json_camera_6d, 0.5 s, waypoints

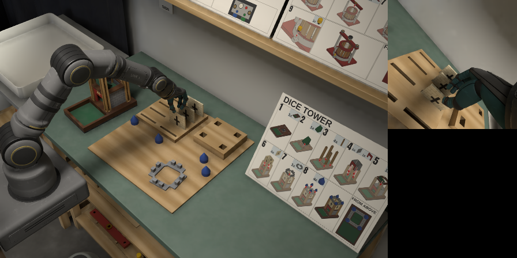R -59 -74 1578, 0 74 68, 68 -50 54, 17, tips 12 24 105, 20 54 105, 5 54 105. Base. Camera 1119, 0 -73 -68
{"arm": {"position": [-0.059, -0.074, 1.578], "rotation": [-0.735, -0.457, 0.501, 0.678, -0.500, 0.539], "gripper": 0.017, "thumb": [0.012, 0.024, 0.105], "index": [0.020, 0.054, 0.105], "middle": [0.005, 0.054, 0.105]}, "base": [0.000, 0.000, 0.000]}

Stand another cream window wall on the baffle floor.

{"arm": {"position": [-0.060, -0.056, 1.595], "rotation": [-0.735, -0.456, 0.502, 0.678, -0.502, 0.538], "gripper": 0.008, "thumb": [0.013, 0.033, 0.102], "index": [0.020, 0.051, 0.104], "middle": [0.005, 0.051, 0.104]}, "base": [0.000, 0.000, 0.000]}
